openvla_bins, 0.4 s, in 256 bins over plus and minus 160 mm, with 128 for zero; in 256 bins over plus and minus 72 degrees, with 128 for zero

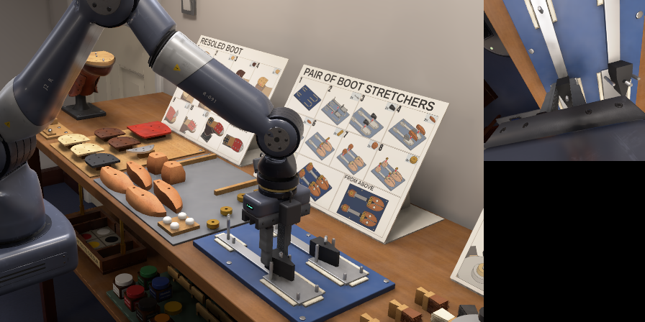R 56 163 1057, -2 94 35, 81 -19 55, 24. Base. Camera 577, 2 -93 -36

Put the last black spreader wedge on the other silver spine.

129 133 130 128 128 128 2 128 128 128
